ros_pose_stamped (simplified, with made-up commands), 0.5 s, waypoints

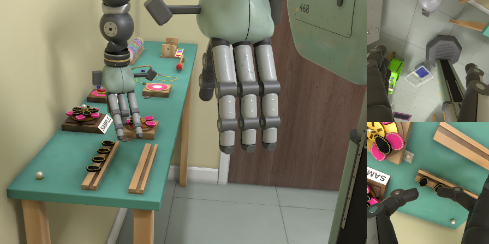R 482 -262 78, 1 -3 -100, -20 98 -3, 27, tips 0 -24 129, 23 99 133, 0 21 131, -23 102 129. L 405 269 310, 0 0 -100, 0 -100 0, 126, tips 0 76 145, 23 -74 147, 0 -74 147, -23 -74 147. Base. Camera 570 704 488, -24 -89 -39, -97 24 4
right_pose: {position: {x: 0.4819, y: -0.2619, z: 0.0783}, orientation: {x: -0.100, y: 0.995, z: -0.015, w: 0.006}}
right_gripper: {position: 0.0274}
right_thumb: {thumb_x: 0.0000, thumb_y: -0.0238, thumb_z: 0.1291}
right_index: {index_x: 0.0230, index_y: 0.0987, index_z: 0.1327}
right_middle: {middle_x: 0.0000, middle_y: 0.0213, middle_z: 0.1305}
right_ring: {ring_x: -0.0230, ring_y: 0.1023, ring_z: 0.1293}
left_pose: {position: {x: 0.4050, y: 0.2690, z: 0.3103}, orientation: {x: -1.000, y: 0.000, z: 0.001, w: 0.000}}
left_gripper: {position: 0.1261}
left_thumb: {thumb_x: 0.0000, thumb_y: 0.0758, thumb_z: 0.1449}
left_index: {index_x: 0.0230, index_y: -0.0741, index_z: 0.1465}
left_middle: {middle_x: 0.0000, middle_y: -0.0741, middle_z: 0.1465}
left_ring: {ring_x: -0.0230, ring_y: -0.0741, ring_z: 0.1465}
base: {forward: 0.0000, left: 0.0000, turn_left: 0.000}

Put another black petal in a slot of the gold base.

right_pose: {position: {x: 0.5419, y: -0.1596, z: 0.0533}, orientation: {x: 0.132, y: 0.991, z: -0.019, w: -0.001}}
right_gripper: {position: 0.0277}
right_thumb: {thumb_x: 0.0000, thumb_y: -0.0231, thumb_z: 0.1293}
right_index: {index_x: 0.0230, index_y: 0.1022, index_z: 0.1293}
right_middle: {middle_x: 0.0000, middle_y: 0.0219, middle_z: 0.1305}
right_ring: {ring_x: -0.0230, ring_y: 0.1022, ring_z: 0.1294}
left_pose: {position: {x: 0.4045, y: 0.2694, z: 0.3108}, orientation: {x: -1.000, y: 0.000, z: 0.001, w: 0.000}}
base: {forward: 0.0001, left: 0.0001, turn_left: 0.000}
